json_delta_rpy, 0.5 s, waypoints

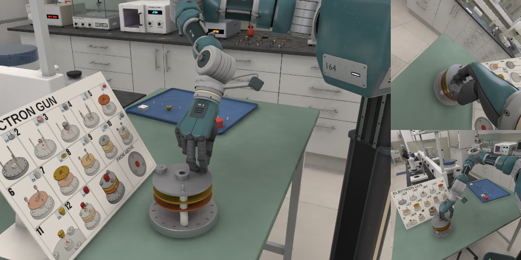R 476 1 120, -1 1 -100, 79 61 0, 15, tips 14 30 124, 24 58 126, 6 62 126, -10 41 58, -21 40 53. Base. Camera 805 635 523, -40 -82 -41, -90 44 -1

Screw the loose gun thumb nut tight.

{"arm": {"position": {"x": -1.8, "y": -0.2, "z": 0.4}, "rotation": {"roll": -0.9, "pitch": 0.2, "yaw": -56.3}, "grip": 0.01, "thumb": {"thumb_x": 2.9, "thumb_y": 13.3, "thumb_z": -3.9}, "index": {"index_x": -1.8, "index_y": -9.3, "index_z": -3.8}, "middle": {"middle_x": -1.0, "middle_y": -14.8, "middle_z": -6.9}, "ring": {"ring_x": -1.0, "ring_y": 1.0, "ring_z": -2.0}, "little": {"little_x": -0.3, "little_y": 1.8, "little_z": -1.9}}}
